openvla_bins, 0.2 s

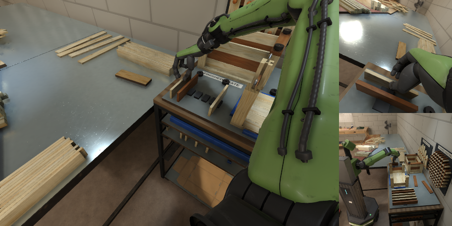R 50 -150 663, -14 80 59, -82 -43 39, 15, tips 15 32 124, 23 62 125, 7 62 125, -10 40 66. Base. Head -35 47. Camera 1298, 0 -68 -73

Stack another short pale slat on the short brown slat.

128 131 132 130 130 127 38 128 128 128 128 128 128 128 128 128 128 128 128 128 128 128 128 128
